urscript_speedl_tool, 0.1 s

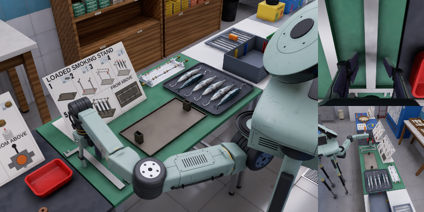R -287 927 867, 0 100 -1, -72 0 -69, 60. Base. Camera 947, -2 61 79, 100 2 0

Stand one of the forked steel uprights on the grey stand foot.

speedl(in_tool([0.000, 0.000, 0.000, 0.00, 0.00, 0.00]), a=5)
rq_move(161)
set_base([0.000, 0.000, 0.00])
